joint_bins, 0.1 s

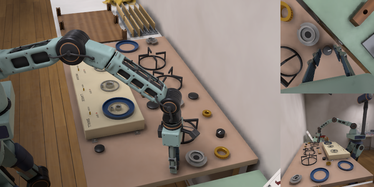R joints 20 66 -8 58 9 51 1, 655 -276 29, 10 -5 -99, -49 -87 0, 52. Torso joints 398. Base. Camera 296 -1071 966, 22 78 -59, 96 -27 0

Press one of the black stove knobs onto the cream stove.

128 128 128 128 128 128 128 22 128 128 128 128
